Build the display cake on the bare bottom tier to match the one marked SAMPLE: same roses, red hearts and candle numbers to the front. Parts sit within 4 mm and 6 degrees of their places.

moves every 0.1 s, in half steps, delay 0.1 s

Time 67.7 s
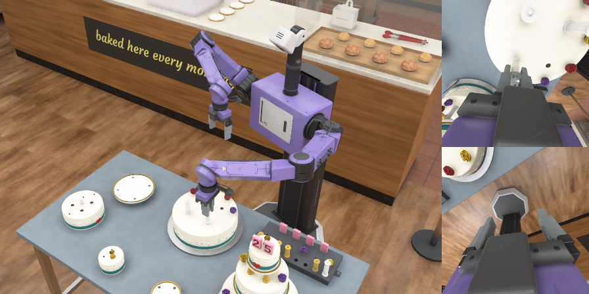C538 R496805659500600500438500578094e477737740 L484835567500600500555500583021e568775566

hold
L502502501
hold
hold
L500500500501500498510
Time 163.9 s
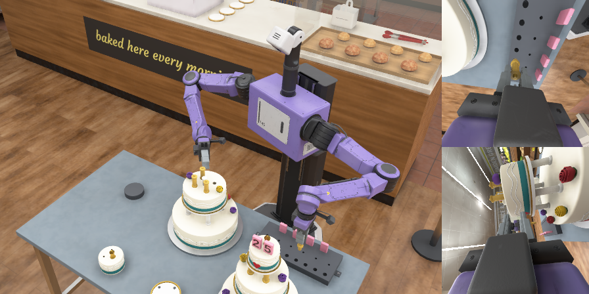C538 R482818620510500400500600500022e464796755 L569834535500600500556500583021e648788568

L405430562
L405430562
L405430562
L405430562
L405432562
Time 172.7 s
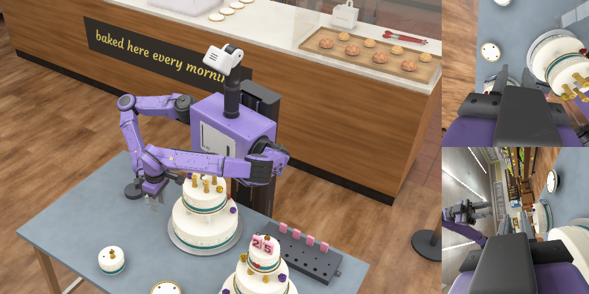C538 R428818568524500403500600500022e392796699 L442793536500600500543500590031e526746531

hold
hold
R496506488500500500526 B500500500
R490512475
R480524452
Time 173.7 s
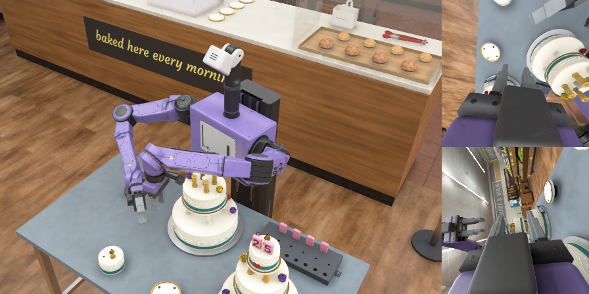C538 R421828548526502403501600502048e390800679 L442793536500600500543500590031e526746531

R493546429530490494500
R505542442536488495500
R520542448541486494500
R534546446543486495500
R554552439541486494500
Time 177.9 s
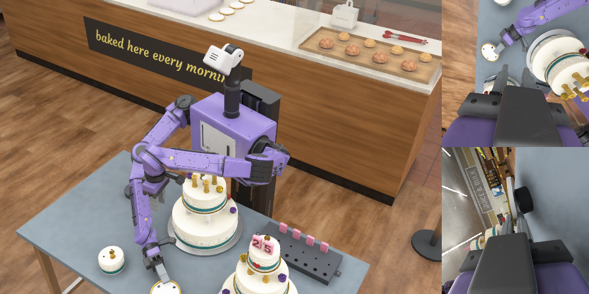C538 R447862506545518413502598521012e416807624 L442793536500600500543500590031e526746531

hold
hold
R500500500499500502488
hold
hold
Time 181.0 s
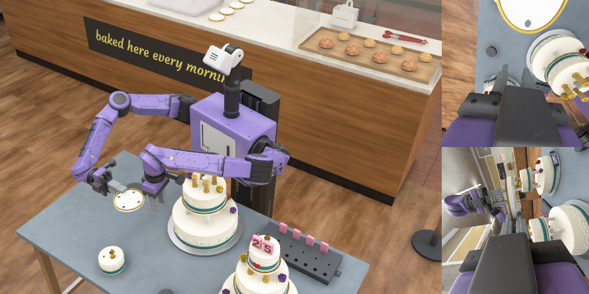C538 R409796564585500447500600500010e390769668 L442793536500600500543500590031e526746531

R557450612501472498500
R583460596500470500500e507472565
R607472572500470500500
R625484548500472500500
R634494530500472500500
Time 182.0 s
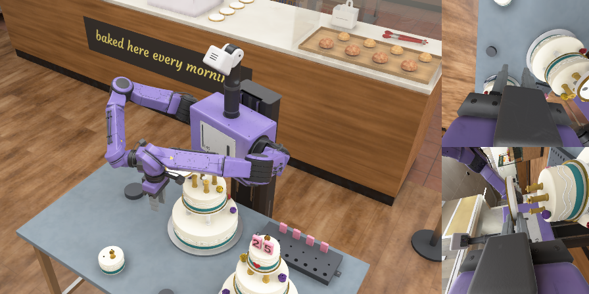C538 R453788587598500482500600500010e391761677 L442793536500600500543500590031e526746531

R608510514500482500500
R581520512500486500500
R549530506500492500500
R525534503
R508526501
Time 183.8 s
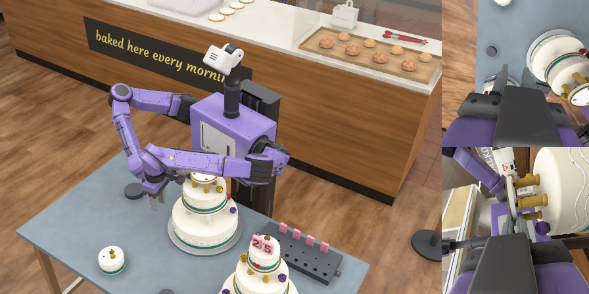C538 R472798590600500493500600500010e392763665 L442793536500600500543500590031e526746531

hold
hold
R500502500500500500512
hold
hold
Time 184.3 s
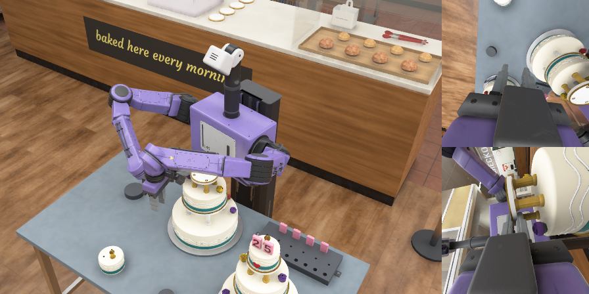C538 R472798590600499493501600500023e392763665 L442793536500600500543500590031e526746531

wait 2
R491498501
R478500502
R460500504
R449498504
R449486504
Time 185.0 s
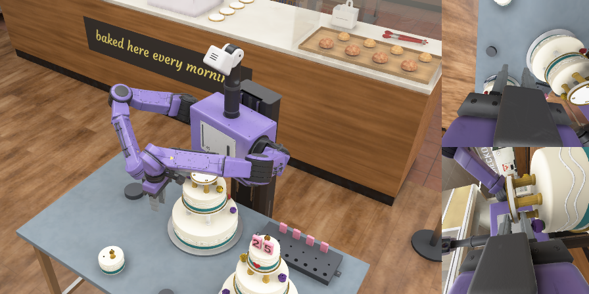C538 R469798590600500493500600500022e391763666 L442793536500600500543500590031e526746531

R456470502
R465450502
R471440502
R480444503
R487458501
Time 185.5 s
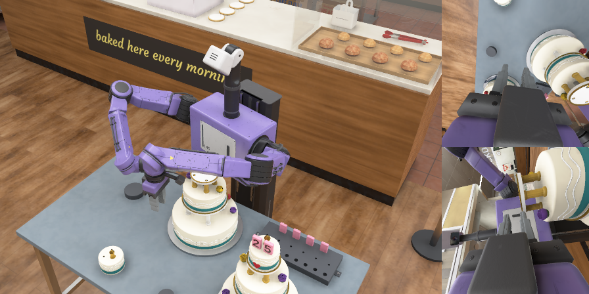C538 R460790591600500493500600500022e391761673 L442793536500600500543500590031e526746531

R491476501
R496488499
R500496500
hold
hold
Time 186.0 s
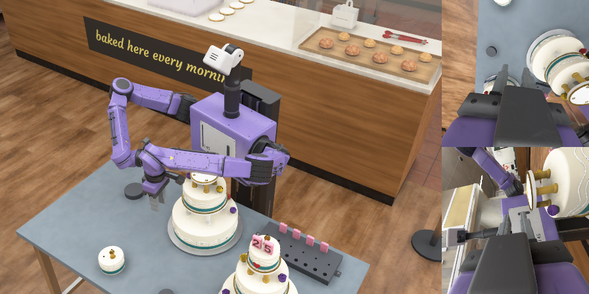C538 R458786591600500493500600500022e392760674 L442793536500600500543500590031e526746531

B500500499
B499500490
B496500474
B493500456
R498498506 L497498507 B491500442
B490501433
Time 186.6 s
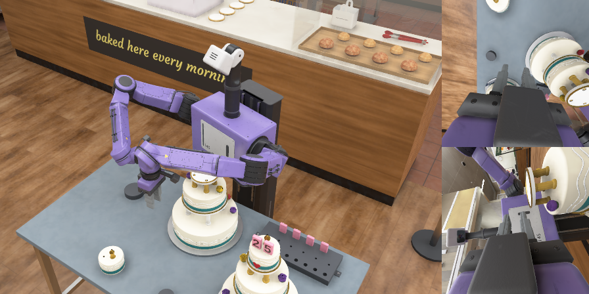C538 R455786597599500485500600500022e397760688 L435793543500600500551500586031e515746533

R499500504 B490501431
B491501435
B492500446
B494500460
R501500496 L501500496 B497500478
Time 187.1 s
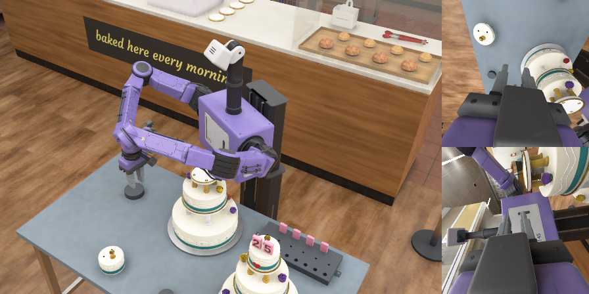C538 R450786615594499465501600500022e410760712 L418792566500600500567500574031e497746538

hold
R500500494 L500502494
hold
hold
hold
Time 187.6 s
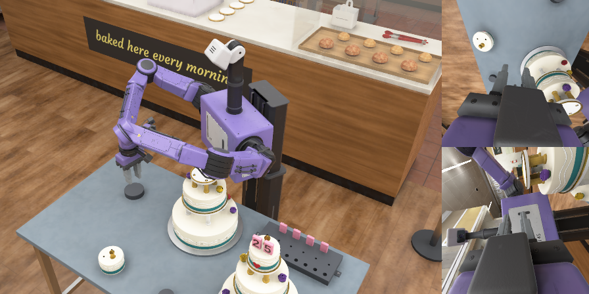C538 R449786617592500461500600500022e413760717 L416793570500600500570500571031e493746539

hold
hold
L499502497500500500512
L497508492500498500500
L491520484500494500500
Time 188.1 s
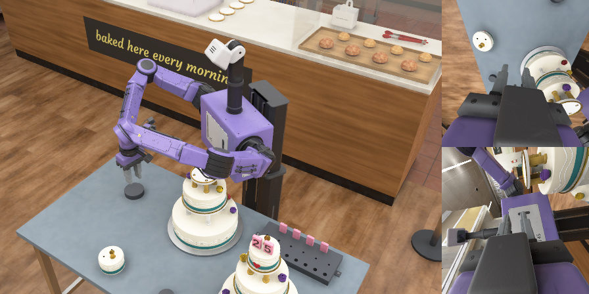C538 R449786617592500461500600500022e413760717 L416793570500600500570500571044e493746539

L480540469500488500500
L471560452500484500500
L464578439500480500500
L460588431500478500500e480550486
L457592428500476500500e476554489
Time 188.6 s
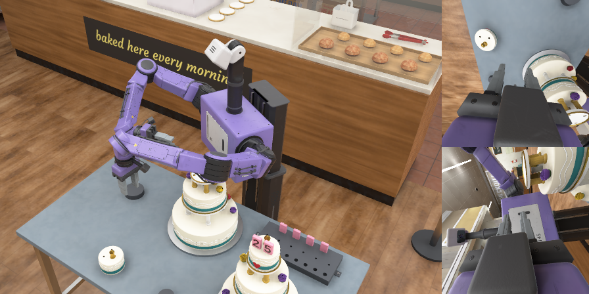C538 R449786617592500461500600500022e413760717 L411804561501600500563499578043e490752537

L457592428499476502500e473556492
L457594428499476502500e473554498
L456596430499476502500e471556504
L458598430499476502500e467558509
L459598435499476502500e465560514
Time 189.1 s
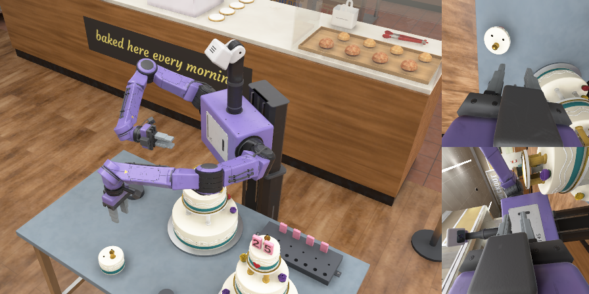C538 R449786617592500461500600500022e413760717 L402824546501600501548499588043e484765537

L465596441499478502500e466560517
L469588447497480501500e471558521
L477570461497484501500
L483548472497488501500
L491526486
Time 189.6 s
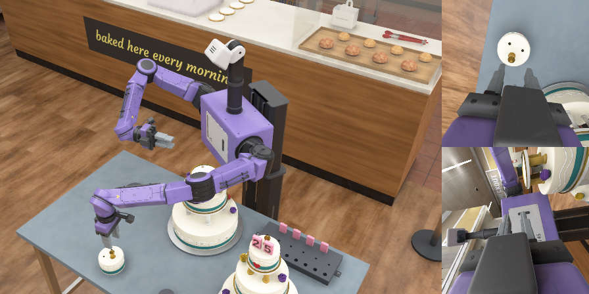C538 R449786617592500461500600500022e413760717 L395842534501600500534499594043e477776541

hold
hold
hold
hold
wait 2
L499512502
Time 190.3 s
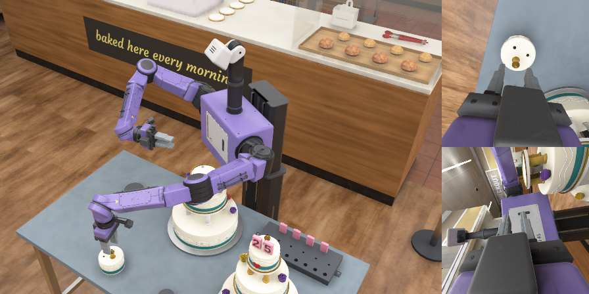C538 R449786617592500461500600500022e413760717 L394845533500600500532500595043e477777542

L499528502502498501500
L499550502
L500562500500498500482
L499558502
L500546500
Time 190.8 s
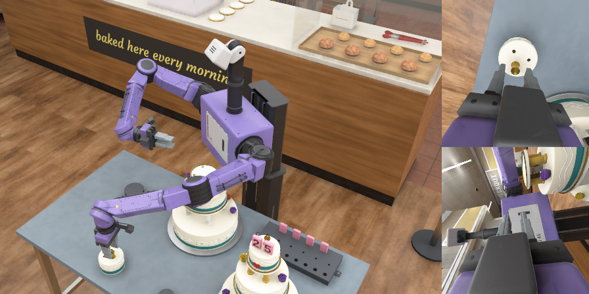C538 R449786617592500461500600500022e413760717 L394854533500600500531500595026e475782543

L500530500
L500520500
L500510500
hold
hold
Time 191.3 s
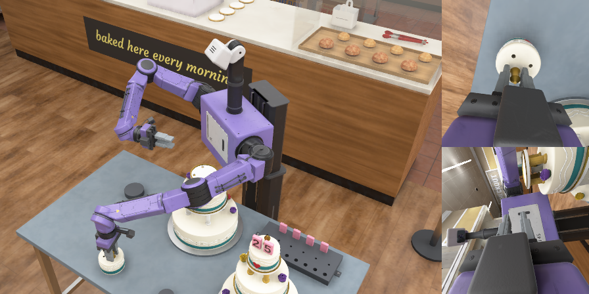C538 R449786617592500461500600500022e413760717 L394858533500600500531500595025e475784543

L500502500500500500474
hold
hold
hold
L500504500
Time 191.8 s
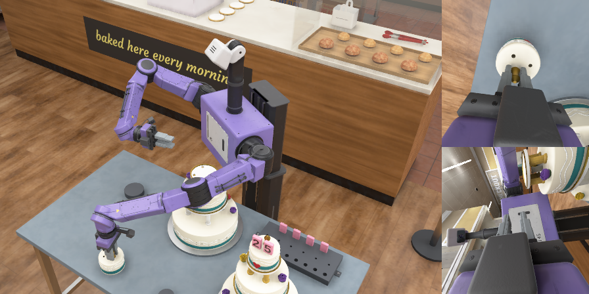C538 R449786617592500461500600500022e413760717 L394858533500600500531500595019e475784544

L500492500
L502476501
L506450502500502500500
L513426505500506500500e525458475
L530408516502516501500e539446459
L547400527502528501500e556436449
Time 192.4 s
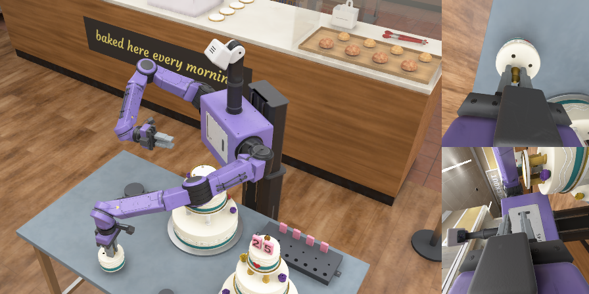C538 R449786617592500461501600500022e413760717 L395850534500600500533500594019e478777539

L562396535500538500500e568432447
L570394540500542500500
L574394541501544498500
L573394543501544498500
L574396541501544498500e561452474
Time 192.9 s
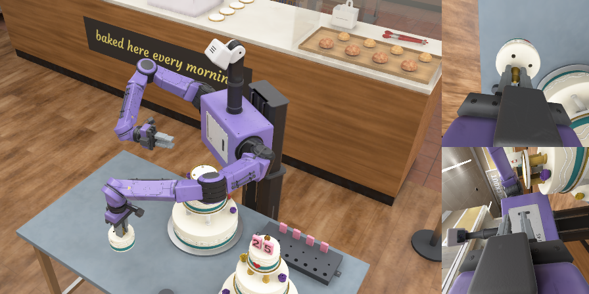C538 R449786617592500461500600500022e413760717 L407830541499600500555501583019e490765531

L572396541501544498500e559458480
L574396541501544498500e558462484
L576396542501544498500e556460489
L577398545501544498500e555462491
L581402546501544498500
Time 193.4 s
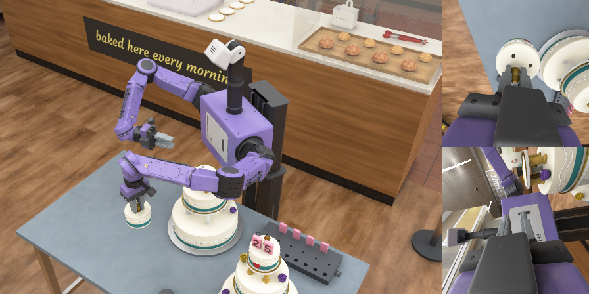C538 R449786617592500461500600500022e413760717 L422808549499600500579501561019e504756526

L584406548501544498500
L588410549500544500500
L589414552500544500500
L591416552501544498500e551472502
L593418553499544497500e548476504
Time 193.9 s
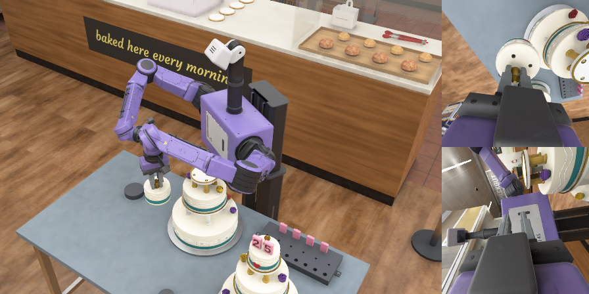C538 R449786617592500461500600500022e413760717 L442787561499600500595501530019e519747525

L595424554499546497500
L600438558501546498500
L607454561501546498500
L609472562501544498500
L607486561501542498500
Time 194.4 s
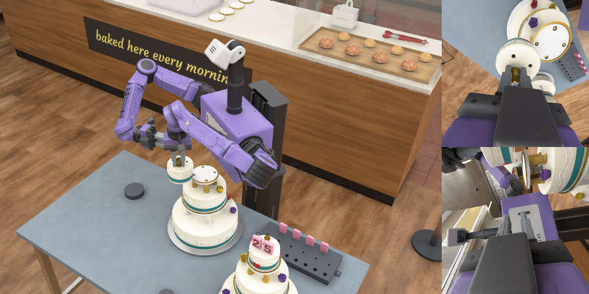C538 R449786617592500461501600500022e413760717 L463773573499600500600501497019e530743526

L590504550501534498500e535510492
L567516539501526498500
L538528523
L519532512501508498500
L507524505
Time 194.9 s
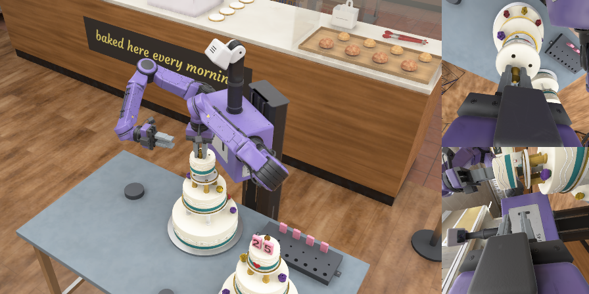C538 R449786617592500461500600500022e413760717 L479775581500600500597500477019e535746524

hold
hold
hold
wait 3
L500508500
L498516499
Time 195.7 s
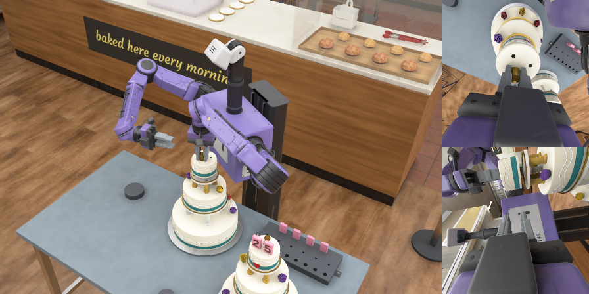C538 R449786617592500461500600500022e413760717 L479778582500600500597500476019e535747524

L498522499
L500520500
L500518500
L502514501
L500508500
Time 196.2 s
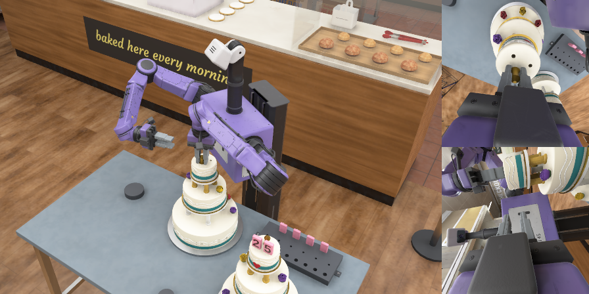C538 R449786617592500461500600500022e413760717 L479782582500600500597500476019e535748523

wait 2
L500502500
L500500500
hold
L500500500500500500510
L500500500500500500506
hold
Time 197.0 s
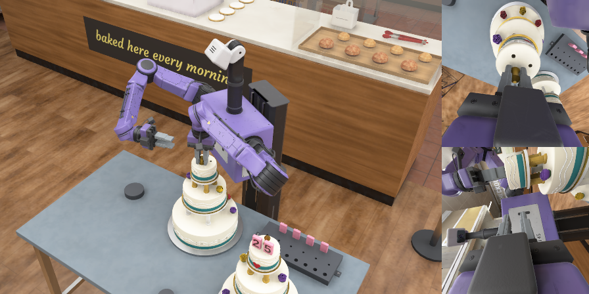C538 R449786617592500461500600500022e413760717 L479782582500600500597500476026e535748523

hold
L502496501
L502486501
L500470500499500502519
L500448500
L500432500
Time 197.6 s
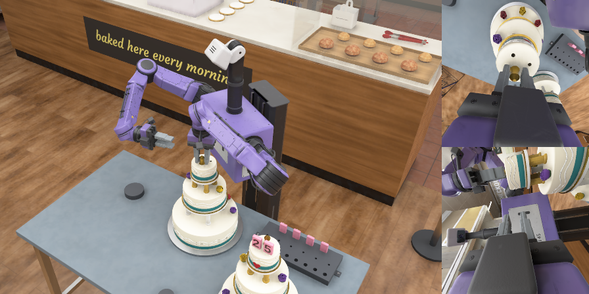C538 R449786617592500461500600500022e413760717 L479780582500600500597500476042e535747523

L502432501
L499446502
L500470500
hold
hold
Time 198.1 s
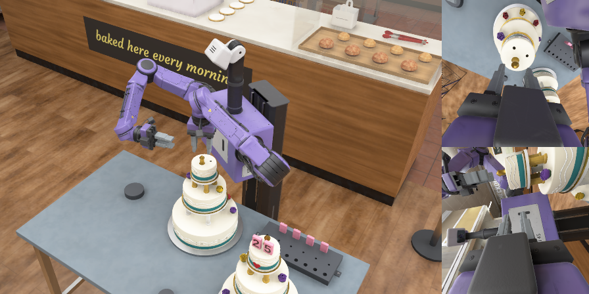C538 R449786617592500461500600500022e413760717 L479768582499600500597501476044e536742527

L500500500
hold
B499500501
B494500508
B485500521
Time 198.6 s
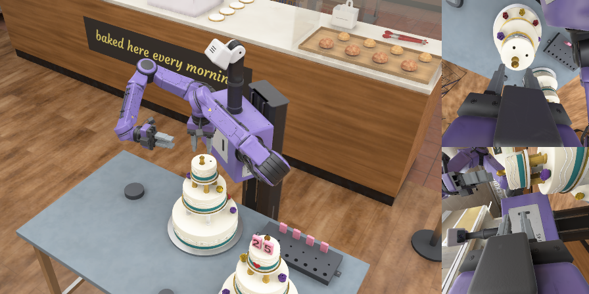C538 R449786617592500461501600500022e413760717 L479768582500600500597500476044e536742527

B473499538
L511498500 B462498552
R511496500 B454497563
B449497569
B446497573
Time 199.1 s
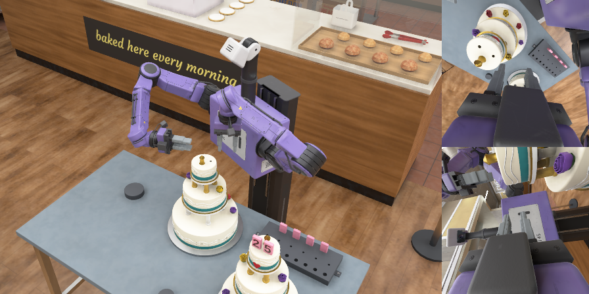C538 R475786614598500480500600500022e419760704 L511768585499600500600500495044e577742543

B445496574
B448497572
B454497563
B462498551
B472499539
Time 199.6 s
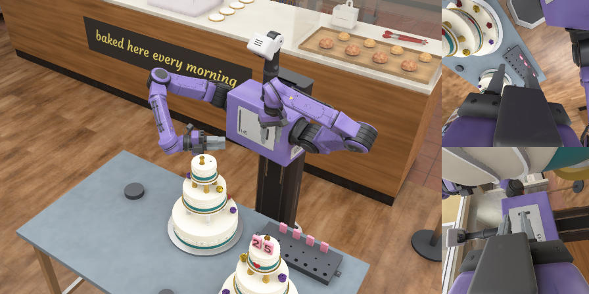C538 R504785617600500502500600500022e429760694 L546768597499600499598501518044e616742567

L493500497 B483499522
R493502497 L493500497
hold
R494502498
hold
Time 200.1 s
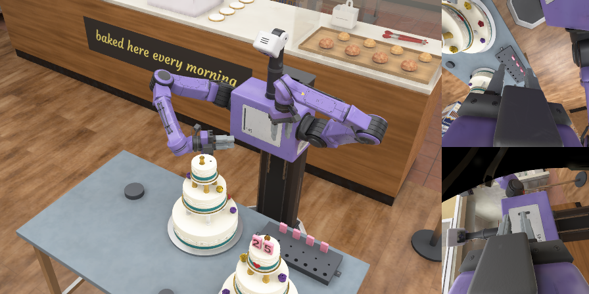C538 R510786619600500508500600500022e433760691 L553768601500600499597501523044e629742579

hold
L508510495500496500480 B500500500
L514526482500492500500
L523550462500486500500
L535570447500480500500
